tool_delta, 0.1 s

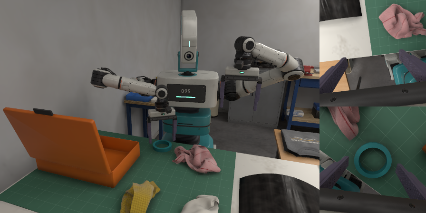R 5 579 1084, 0 100 1, -97 0 -22, 116. L 335 348 947, 0 100 1, -95 0 32, 126. Base. Camera 629, 0 34 94, 100 1 0

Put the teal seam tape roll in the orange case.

R500500521500500500497 L500500500 B500500500
